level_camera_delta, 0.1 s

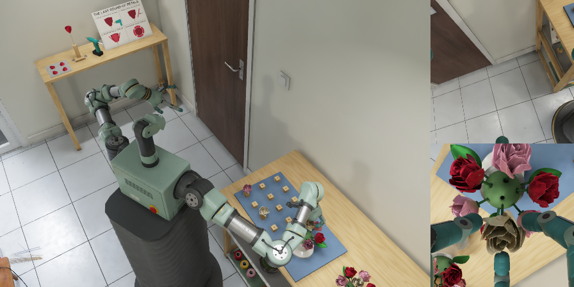R 363 1459 833, 11 99 -3, 75 -6 66, 46, tips 0 -31 146, 27 15 146, -27 15 146. L -260 1215 1378, 63 69 36, 60 -13 -79, 142, tips 0 82 147, 71 -41 147, -71 -41 147. Base. Camera 1708, -3 74 67, 100 4 0

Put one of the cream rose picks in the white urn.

R499501501500500500485t500504499i495497498m504498500 L500500500 B500500500
